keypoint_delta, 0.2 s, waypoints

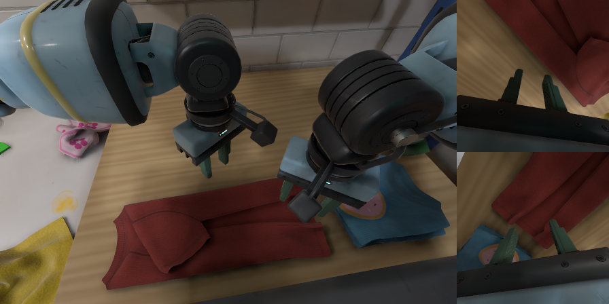R 130 323 147, 0 100 0, -90 0 44, 54. L -25 318 222, -1 100 0, -70 0 -71, 34. Base. Head -9 52. Camera 1237, 0 78 62, 100 0 0

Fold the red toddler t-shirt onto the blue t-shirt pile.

R503499499505501511496501490 L519500517492500504510500498 B500500500
